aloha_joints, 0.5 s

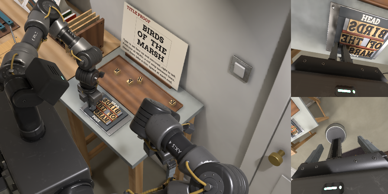R joints 132 31 -89 137 -77 41 -159, 343 -177 1259, 0 0 -100, 0 -100 0, 110. L joints 84 58 -121 122 -60 -21 -17, 358 371 880, 0 0 -100, 23 -97 0, 13. Torso joints 834. Camera -18 -676 2347, 33 52 -79, 86 -51 1
[1.467, 1.007, -2.109, 2.134, -1.047, -0.363, -0.299, 0.12, 2.298, 0.540, -1.547, 2.388, -1.343, 0.708, -2.771, 1.00, 0.834]

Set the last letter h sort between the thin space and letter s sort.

[1.532, 1.011, -2.089, 2.166, -1.111, -0.314, -0.283, 0.12, 2.297, 0.540, -1.548, 2.388, -1.343, 0.708, -2.772, 1.00, 0.834]
